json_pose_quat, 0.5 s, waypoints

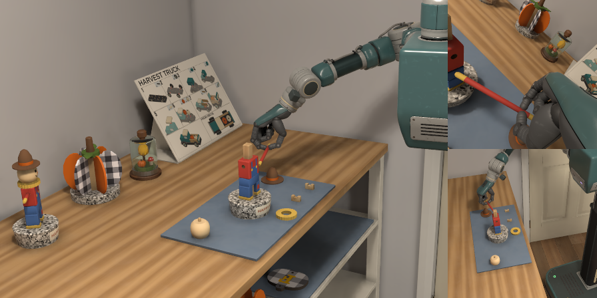R 526 -229 122, -4 17 -98, 98 20 0, 0, tips 18 37 106, 19 54 108, 6 45 63, -11 43 56, -22 42 50. Base. Camera -116 1485 816, 39 -85 -35, -92 -40 -5
{"arm": {"position": [0.526, -0.229, 0.122], "rotation": [0.069, -0.629, -0.773, -0.054], "gripper": 0.000, "thumb": [0.018, 0.037, 0.106], "index": [0.019, 0.054, 0.108], "middle": [0.006, 0.045, 0.063], "ring": [-0.011, 0.043, 0.056], "little": [-0.022, 0.042, 0.050]}, "base": [0.000, 0.000, 0.000]}

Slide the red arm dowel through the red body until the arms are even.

{"arm": {"position": [0.501, -0.228, 0.141], "rotation": [0.062, -0.730, -0.677, -0.060], "thumb": [0.020, 0.055, 0.095], "index": [0.023, 0.037, 0.095], "middle": [0.006, 0.045, 0.062], "ring": [-0.011, 0.044, 0.055], "little": [-0.021, 0.041, 0.050]}}
